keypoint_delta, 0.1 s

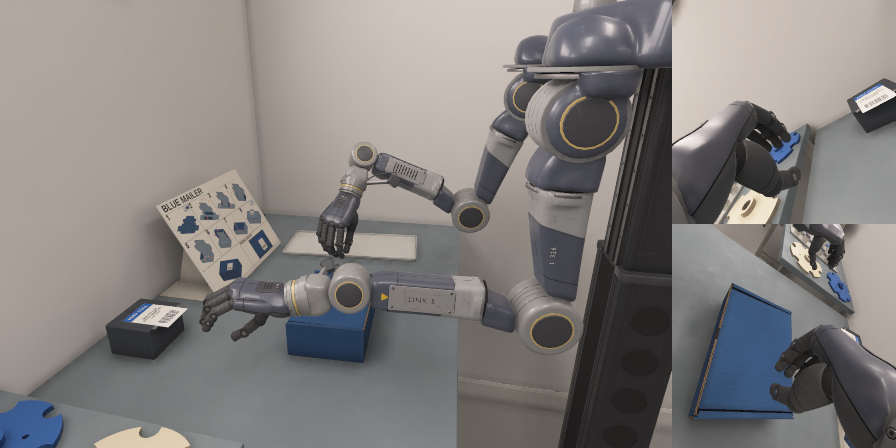R 7 425 963, -3 100 1, -53 0 -85, 15, tips 15 32 125, 21 62 125, 4 62 125, -12 63 122, -28 65 109. L -203 420 640, -64 77 4, 76 64 -6, 34, tips 15 -22 124, 21 -71 125, 4 -71 125, -13 -72 122, -27 -74 109. Base. Camera 1388, -1 35 94, 100 3 0

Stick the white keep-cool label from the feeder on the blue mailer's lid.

R501499498503500504498500496t500500500i500500500m500500500r500500500l500501500 L501500498504502500497496501t500499500i500500500m500500500r500500500l500500500 B510497484
